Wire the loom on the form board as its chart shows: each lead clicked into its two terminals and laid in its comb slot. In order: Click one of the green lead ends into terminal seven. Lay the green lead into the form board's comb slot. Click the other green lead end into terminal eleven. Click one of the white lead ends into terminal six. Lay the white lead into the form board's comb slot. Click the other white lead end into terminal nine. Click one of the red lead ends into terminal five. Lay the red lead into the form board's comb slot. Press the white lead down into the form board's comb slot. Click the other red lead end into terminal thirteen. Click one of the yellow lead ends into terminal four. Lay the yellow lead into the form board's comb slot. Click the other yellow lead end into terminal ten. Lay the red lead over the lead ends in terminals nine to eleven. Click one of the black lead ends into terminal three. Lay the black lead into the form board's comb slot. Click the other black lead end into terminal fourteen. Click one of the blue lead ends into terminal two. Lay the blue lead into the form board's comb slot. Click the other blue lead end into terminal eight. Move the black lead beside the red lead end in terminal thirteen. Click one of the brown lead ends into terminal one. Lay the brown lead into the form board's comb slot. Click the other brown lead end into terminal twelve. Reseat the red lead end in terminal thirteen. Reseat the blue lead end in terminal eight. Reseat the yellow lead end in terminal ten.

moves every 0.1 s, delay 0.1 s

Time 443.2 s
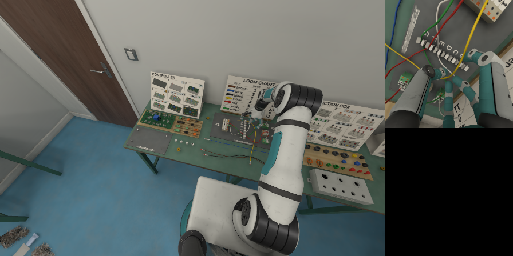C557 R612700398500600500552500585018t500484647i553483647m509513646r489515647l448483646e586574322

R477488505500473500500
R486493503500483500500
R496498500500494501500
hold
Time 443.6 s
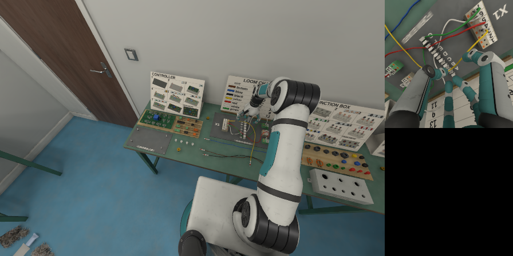C557 R605696400500600500525500597018t500484647i553483647m509513646r489515647l448483646e583572321

R501499498
Rt500505500i494502500m498497500r502497500l492498500
hold
Rt500505500i495502500l492498500
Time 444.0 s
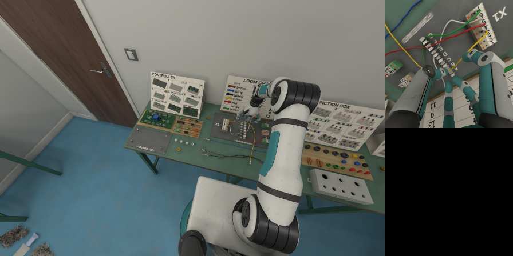C557 R605696400499600500524500597014t500486647i550484647m509512647r490514647l444482646e583572321

Rt500505500m498497500r502497500l494498500
Rm498497500r502497500
Rt500502500i499500500r502497500l497499500
Rm498497500r502497500l497499501
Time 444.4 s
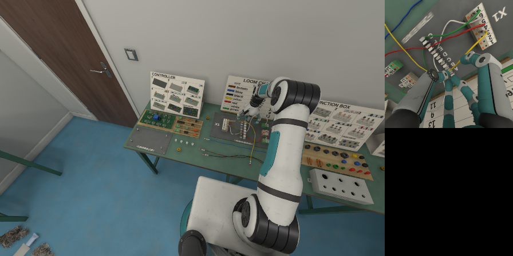C557 R605696400499600500524500597005t500492647i547485647m507509647r492510647l437480646e583572321

Rr502497500
Rr503498500l498499501
Rr503498499l497499500
Rr503498499l497499500
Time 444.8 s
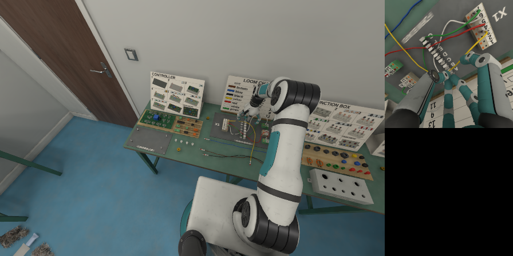C557 R605697400499600500524500597002t500492647i547485647m507507647r493508648l432478647e583572321

Rl497499500
Rl497499500
R501500499500503500500
R501500500500518499500r502499499l498499500
R502501502500535499500l498499500
R503502503500543500500l498499500
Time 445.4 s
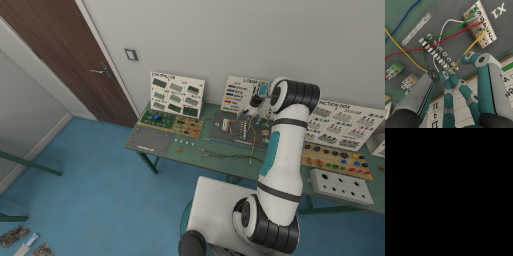C557 R605697400500600500542500591002t500492647i547485647m507506647r493508648l429477647e583572322

R503502503500542500500l498499500
R502500501500526500500l498499500
R501499499500509500500l498500500
Rl498500500
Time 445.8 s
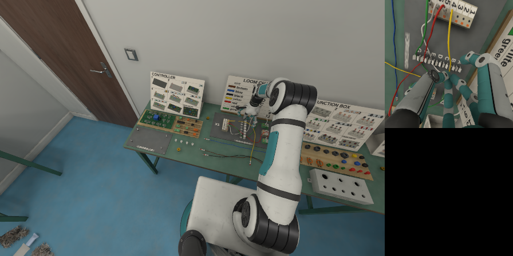C557 R606698401500600500579500561002t500492647i547485647m507506647r493507648l427476648e583574322

R500499499l498500500
R500500499500497500500l498499500
R499502499500484500500l498499500
R498504500501469500500l498499500
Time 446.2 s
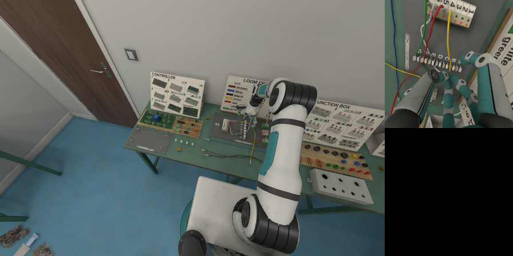C557 R605698401500600499573500569002t500492647i547485647m507506647r493507648l424475648e583574323

R497505500501461500500l498499500
R496505500500461500500l498499500
R497506500500463500500l498499500
R498507500500467501500l498500500
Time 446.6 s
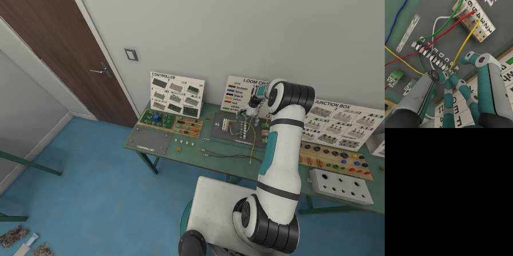C557 R604701402500600500531500595002t500492647i547485647m507506647r493507648l422474647e583576324

R499509500500479501500l497500500
R500511499500491500500l497499500
R500511499l497499499
R500511498500501500500
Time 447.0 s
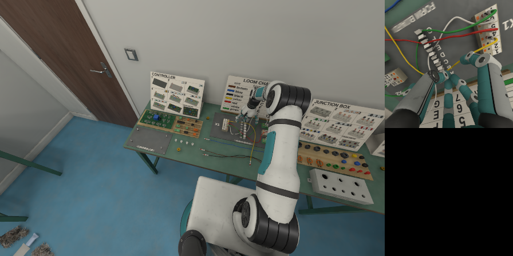C557 R603705402500600500505500600002t500492647i547485647m507506647r493507648l418473647e583579325

R500510498501504500500
R500508497501507500500
R500507496500511500500l499500500
R500508496500514500500
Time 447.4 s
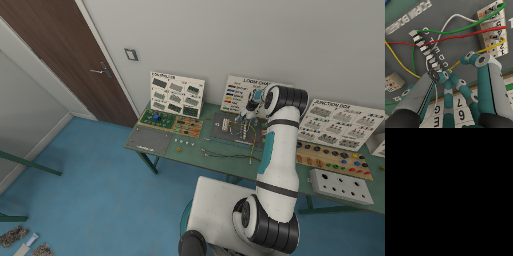C557 R603710402500600500512500599002t500492647i547485647m507506647r493507648l417473647e583581326

R500507496500516500500
R500507496500517500500
R500507496500518500500
R499506496500517500500
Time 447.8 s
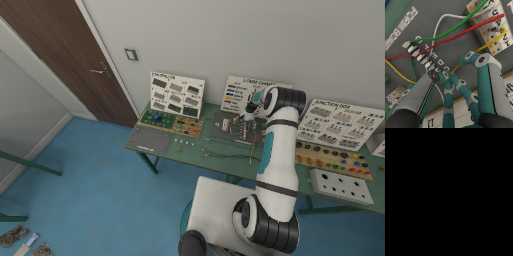C557 R603714400500600500539500592002t500492647i547485647m507506647r493507648l416473647e583583327

R500503497500510500500
R500500498
hold
hold
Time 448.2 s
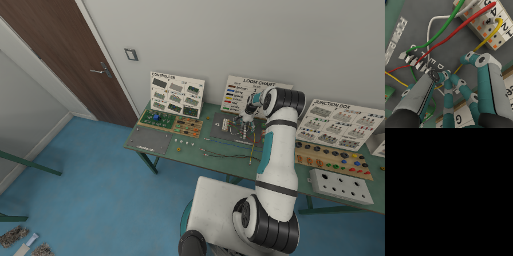C557 R603715400500600500547500588002t500492647i547485647m507506647r493507648l416473647e583583327

hold
hold
hold
hold
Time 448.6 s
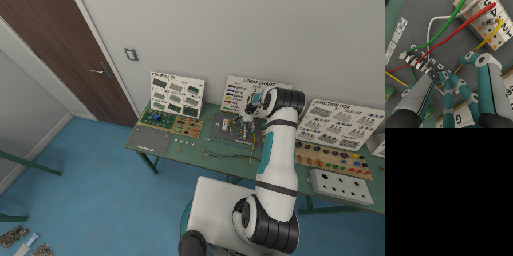C557 R603715400500600500547500588002t500492647i547485647m507506647r493507648l416473647e583583327

hold
hold
hold
hold
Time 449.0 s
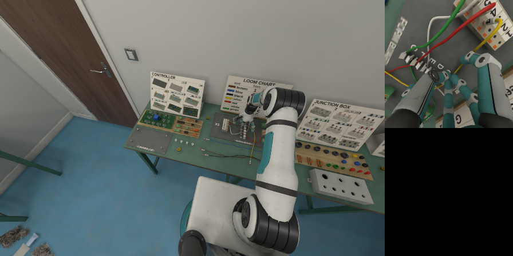C557 R603715400500600500547500588002t500492647i547485647m507506647r493507648l416473647e583583327

hold
hold
hold
R501494499501502500500
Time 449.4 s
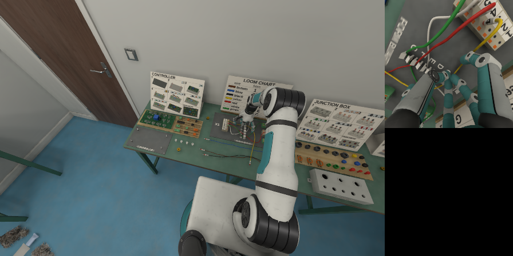C557 R603715400500600500547500588002t500492647i547485647m507506647r493507648l416473647e583583327

R501489500501504500500
R501486500500505500500
R501485500499505500500
R502482501500505500500
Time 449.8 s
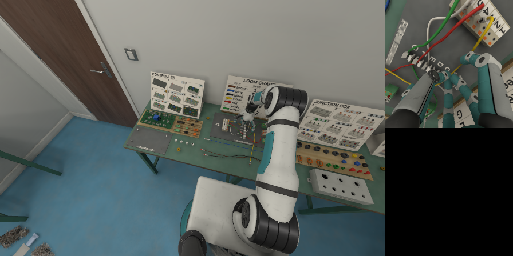C557 R603710400500600500552500586002t500492647i547485647m507506647r493507648l416473647e583580325

R503479502500506500500
R503478502500507500500
R503478502500507500500
R502486501
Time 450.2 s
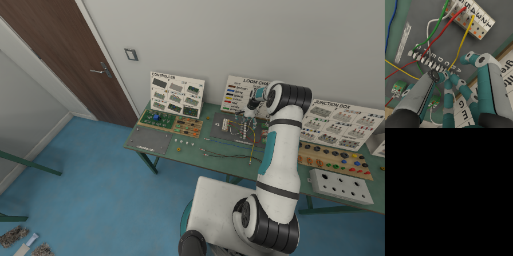C557 R604702402500600500559500580002t500492647i547485647m507506647r493507648l416473647e583575323

R501495499500502501500
R501499499
R501499499500500500500
hold
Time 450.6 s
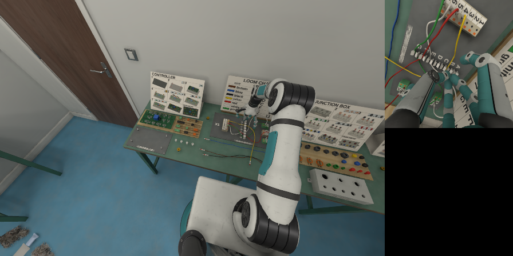C557 R604700402500600500562500579002t500492647i547485647m507506647r493507648l416473647e583575323

Rt500496500i506498500m501504501r499503501l500500499
Rl508502503
Rt500496500r499503501
Rt500496499m501503500r498503500l508502502
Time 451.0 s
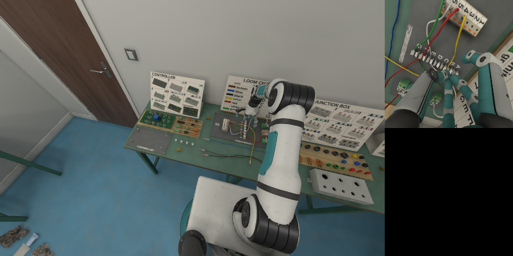C557 R604700402500600500562500579009t500488647i552483647m508510648r492510649l421474648e583575323

Rt500496499m502503500r498503500l507502502
Rt500495500m502503500r498503500l506502501
Rm502503500r498503500l505502501
Rm502503500r498503500
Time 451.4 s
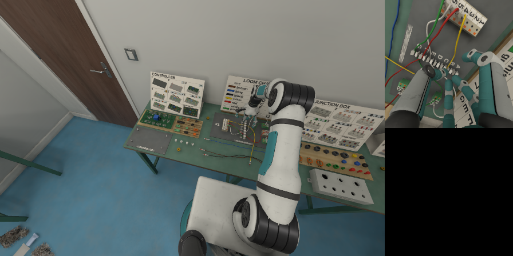C557 R604700402500600500562500579017t500483646i552483647m510513648r490513648l429477650e583575323

Rm502503500r498503500l503501500
Rl503501500
Rm500501499r500501499l503501500
Rr500500499l503501500
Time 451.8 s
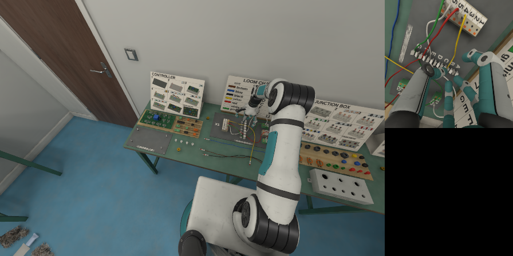C557 R604700402500600500562500579021t500482646i552483647m511515647r489516647l434478650e583575323

Rr501499499l503501500
R500500499500498500500m500500499l503501500
R497505498500486500500
R494510497500472500500l502501500
R492513496500466500500r500500499l502501500
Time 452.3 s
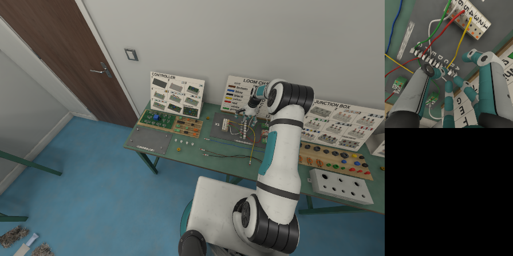C557 R603702402500600500544500590021t500482646i552483647m511515646r489515647l436479650e582576324

R493512496500467500500
R496507497500479500500l502500499
Rl502500499
R500499498l502500499
